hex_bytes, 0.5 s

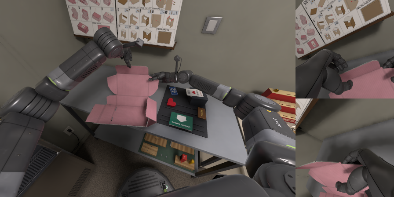R 22 388 547, -96 26 -4, 7 39 92, 50, tips 15 14 124, 21 80 125, 4 79 125, -12 80 121, -27 82 109. L -99 265 522, 12 94 33, 6 32 -95, 36, tips 15 -22 124, 21 -72 125, 4 -72 125, -13 -72 122, -27 -75 109. Base. Head -12 44. Camera 1381, 1 73 68, 100 -1 0

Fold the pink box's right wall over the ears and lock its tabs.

8008008008008008007A58008008008008008008008008008008008008008008008177268E5667836898A06800800800800800800800800800800800800800800800800800800800800
